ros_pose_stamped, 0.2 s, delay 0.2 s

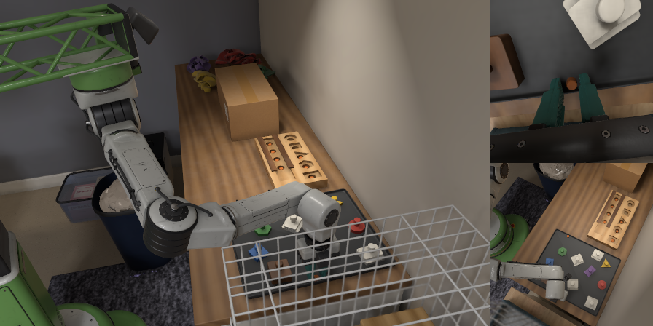R 653 -422 27, -1 0 -100, 96 -29 -1, 24. Base. Camera 213 -928 852, 38 73 -57, 86 -50 -7
pose: {position: {x: 0.6532, y: -0.4216, z: 0.0268}, orientation: {x: -0.802, y: -0.597, z: 0.003, w: 0.002}}
gripper: {position: 0.0237}
base: {forward: 0.0000, left: 0.0000, turn_left: 0.000}

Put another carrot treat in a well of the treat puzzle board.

pose: {position: {x: 0.6534, y: -0.4219, z: 0.0249}, orientation: {x: -0.802, y: -0.597, z: 0.003, w: 0.000}}
gripper: {position: 0.0146}
